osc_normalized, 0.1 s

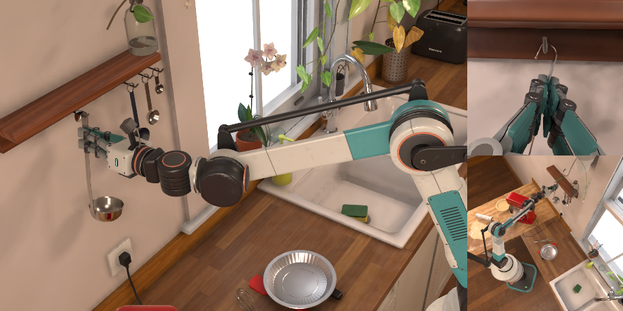R 835 -378 647, 74 -67 1, -65 -73 -21, 3. Camera 630 764 1386, -8 -80 -59, -99 14 -5

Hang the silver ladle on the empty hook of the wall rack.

[0.002, -0.001, 0.001, 0.000, 0.000, 0.000, 0.28]
